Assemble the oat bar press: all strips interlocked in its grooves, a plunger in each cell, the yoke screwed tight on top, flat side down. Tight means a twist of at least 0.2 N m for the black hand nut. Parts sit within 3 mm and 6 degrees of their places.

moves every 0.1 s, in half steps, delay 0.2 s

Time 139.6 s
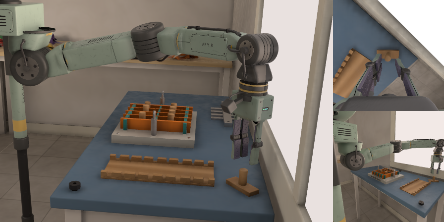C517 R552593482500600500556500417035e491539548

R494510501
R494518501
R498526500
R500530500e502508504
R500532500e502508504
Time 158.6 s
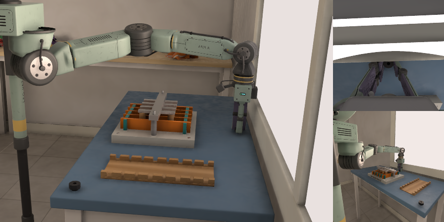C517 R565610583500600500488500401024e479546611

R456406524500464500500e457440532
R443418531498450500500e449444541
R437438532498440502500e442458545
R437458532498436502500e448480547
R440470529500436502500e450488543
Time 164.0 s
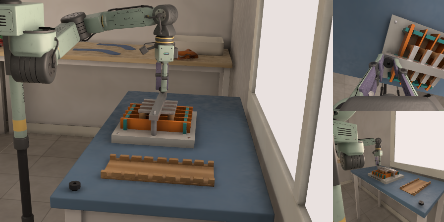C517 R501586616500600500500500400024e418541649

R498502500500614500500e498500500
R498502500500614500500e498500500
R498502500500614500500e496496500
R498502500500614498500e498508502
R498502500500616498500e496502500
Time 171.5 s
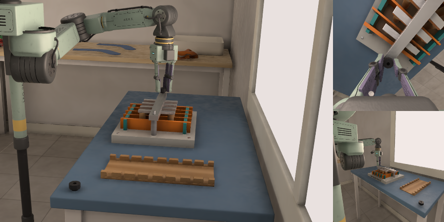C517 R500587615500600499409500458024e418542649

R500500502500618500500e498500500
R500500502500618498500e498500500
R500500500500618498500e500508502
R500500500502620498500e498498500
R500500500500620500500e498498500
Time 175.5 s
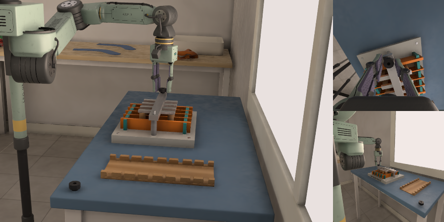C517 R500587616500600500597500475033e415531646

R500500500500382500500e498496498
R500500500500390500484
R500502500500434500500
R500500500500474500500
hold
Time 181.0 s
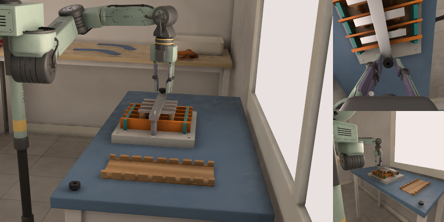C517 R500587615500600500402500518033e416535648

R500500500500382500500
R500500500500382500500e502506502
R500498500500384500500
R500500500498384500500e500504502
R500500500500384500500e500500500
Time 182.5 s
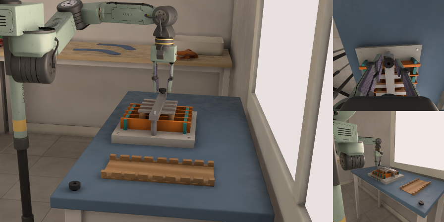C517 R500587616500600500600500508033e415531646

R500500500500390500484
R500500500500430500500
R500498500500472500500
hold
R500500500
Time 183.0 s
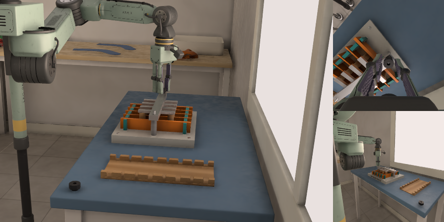C517 R500587616500600500568500573033e415526645

hold
hold
hold
hold
R500500498500502500490
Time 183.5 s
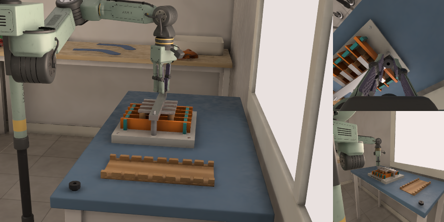C517 R500587616500600500568500573024e415526645

R500500498500508500500
R500500498500548500500
R500500498500594500500e503532512
R500500498500614500500
R498500498500618500500e505540514
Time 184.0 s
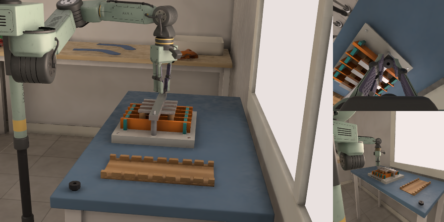C517 R500587616500600500584500555024e415528645

R498500498500616500500
R498500498500618500500e507536509
R498500500500618500500
R498500500500618500500e509530505
R498500500500620500500e506522503
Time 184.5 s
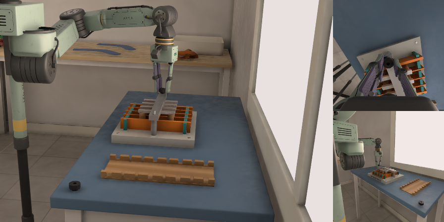C517 R501587616500600500587500451024e417538648

R498500500500620500500e498498500
R498500500500618500500e498500500
R498500500500616500500e498508502
R498500502500620500500e496498500
R498500502500616500500e498500500
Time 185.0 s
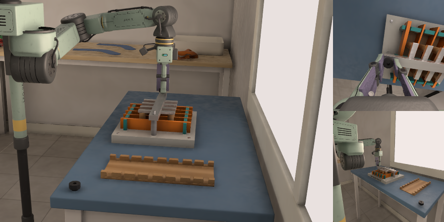C517 R501587615500600500495500400024e418542649

R498500502502618500500e500502500
R498500502502618500500e498498500
R498500502500616500500e498506502
R500500502500616500500e498498500
R500500502502616500500e498490498
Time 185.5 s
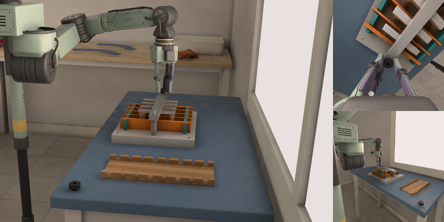C517 R500587615500600499405500469024e418543649

R500500502502616498500e498508502
R500500502500618498500e498500500
R500500502500620500500e496496500
R500500502500618498500e498510502
R500500500500616498500e496500500
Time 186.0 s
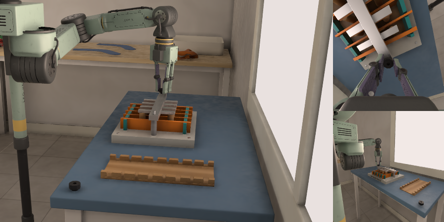C517 R500587615500600500421500562024e418542649

R500500500500618500500e500492498
R500500500500612500500
R500500500500568500500e504512502
R500500500500526500500
hold
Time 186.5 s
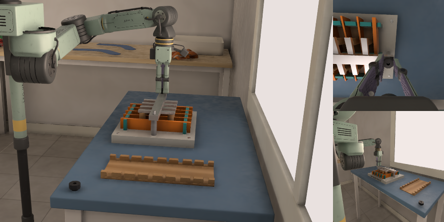C517 R500587616500600500512500599024e418544650

hold
R500500500500500500510
hold
hold
hold
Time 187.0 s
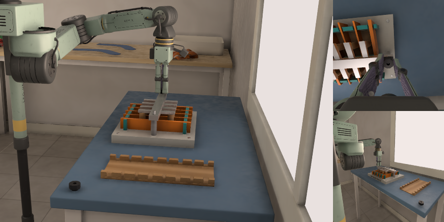C517 R500587616500600500517500598026e418544650

R500500500500492500500
R500500500500452500500
R500500500500408500500e494478497
R500500500500390500500e489468495
R500500500500384500500e489464493
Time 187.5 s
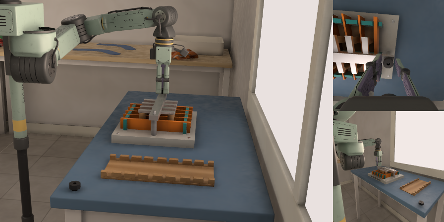C517 R500587616500600500493500600034e418543649

R500500500500382500500
R500500500500382500500e491464491
R500500500500386500500e491460489
R500500498500386500500
R500500500500382498500e498496498
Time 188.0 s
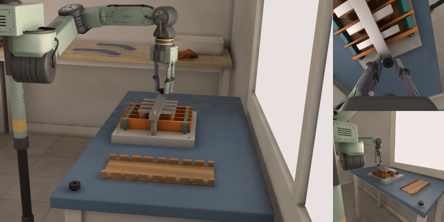C517 R500587616500600500409500541034e416534647

R500500500500386500500
R500500500498386500500e500504502
R500498500500384500500
R500500500500384500500e500504502
R500500500500384500500
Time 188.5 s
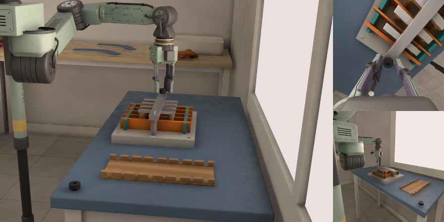C517 R500587616500600500421500438034e415531646

R500500500500386500500e500508502
R500500500500386500500
R500500500498384500500e500502500
R500500500500390500478e500504502
R500500500500432500500
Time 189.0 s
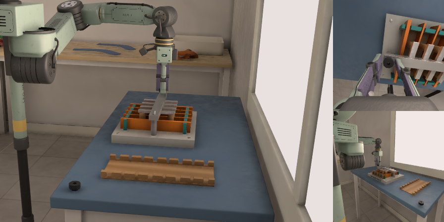C517 R500587616500600500528500404034e415531646

R500500500500478500500
R500500500500496500500
hold
hold
hold
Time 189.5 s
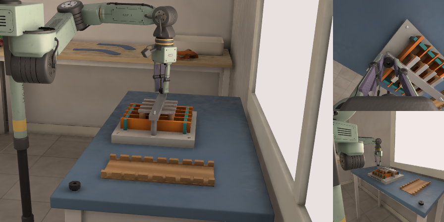C517 R500587615500600500555500417025e415531646

hold
R500500502500508500500
R500500502500544500500
R500500502500584500500
R500500502500604500500e507534509
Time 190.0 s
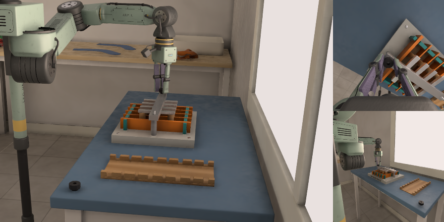C517 R500587615500600500550500414024e415531647

R500500502500606500500
R500500502500606500500e505530508
R500500502500608500500
R500500502500608500500e505526506
R500500502500608498500e500502500
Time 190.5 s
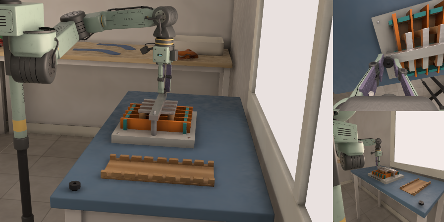C517 R500587615500600500459500409024e417540649

R500500500500608498500e496490498
R500500500500608500500
R500500500502608500500e500500500
R500500500500604498500e494488499
R500500500500582498500
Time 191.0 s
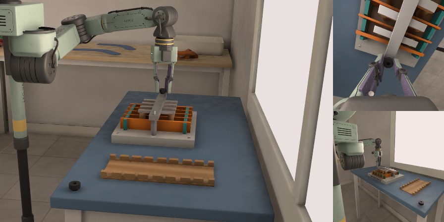C517 R500587616500600500400500495024e418543649

R500500500500556500500
R500500500500546500500e502510502
R500500500500546500500
R500500500500546500500e498498500
R500500500500544500500e494478497
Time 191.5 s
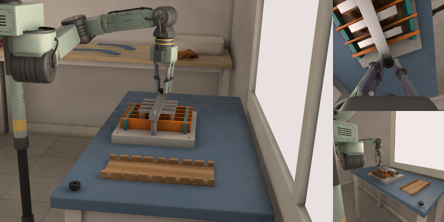C517 R500587616500600500411500546024e418544650

R500500500500528500500
R500500500500512500500e496490498
hold
hold
R500500500500524500500
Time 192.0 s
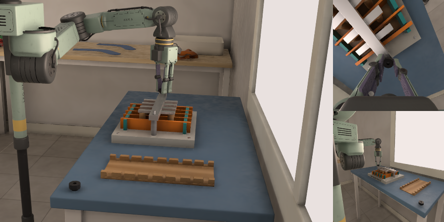C517 R500588616500600500425500566024e417541649

R500500498500542500500
R500500498500532500500
R498500498500514500500
hold
hold
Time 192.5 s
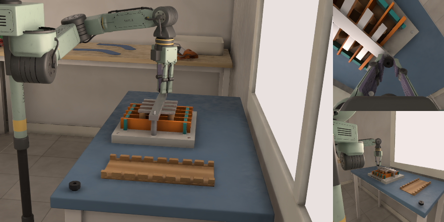C517 R501588616500600500440500580024e418543649

R498500498500524500500e500500500
R498500498500542500500
R498500498498534502500
hold
hold
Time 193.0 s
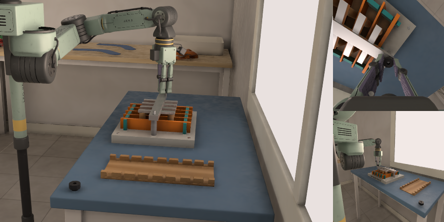C517 R501588616501600500455500590024e418544650

R500500500500500500500
hold
hold
hold
R500500500500500500514
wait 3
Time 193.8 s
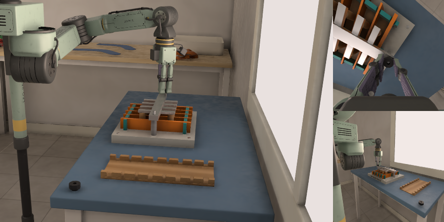C517 R501588616500600500456500590029e419544650

R500498500
R498480498500502500500e496478496
R494458497500502500504e489446489
R488456473500498500500e493444487
R478466440500492500500e499458488
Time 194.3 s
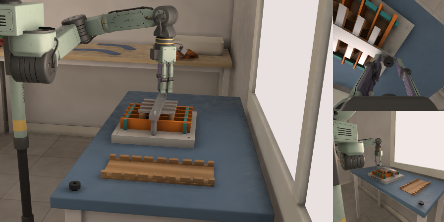C517 R501586616500600500457500590038e418542649

R470482408500484500500e507470489
R464492393500480500500e513470489
R461498385498478500500e521466484
R459500383498476500500e535476483
R459502381498474502500e553492483
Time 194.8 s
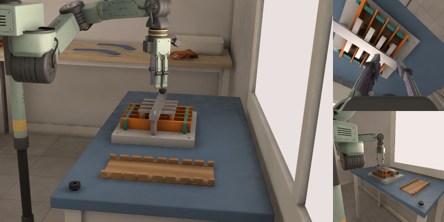C517 R494578598501600501448500586042e419531646

R461500381498472500500e564496480
R461500381498470500500e576496473
R459500381498470500500e587500466
R459502381498470502500e602508457
R461500383498470502500e609510444
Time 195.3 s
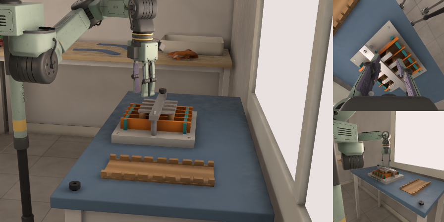C517 R482578563501600501427500568042e438526638

R461500383498470500500e604500430
R461500381498470500500e605498414
R461500381498470500500e603502400
R461502381498470500500e598506389
R461506381498470500500e591512379
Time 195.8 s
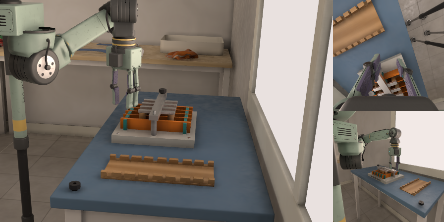C517 R473578534500600501412500548042e461526623

R459510381498472500500e583516370
R461514385498474500500e561508372
R462520387498476500500e548514369
R464532387498478500500
R464544389498478500500e525516373
